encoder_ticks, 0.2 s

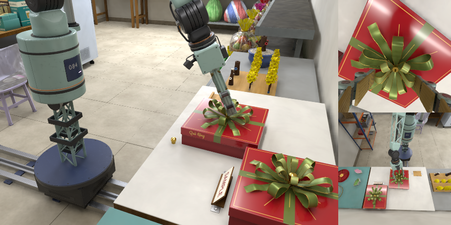R joints 16 53 92 46 22 -82, 980 -178 139, 38 17 -91, -41 91 0, 94. Torso joints 227. Base. Camera 1130 -1101 600, -33 81 -48, 93 38 -1
2230,2656,3092,2576,2296,1118,94,227,0,0,2048

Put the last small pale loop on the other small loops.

2230,2656,3092,2576,2296,1118,109,227,0,0,2048
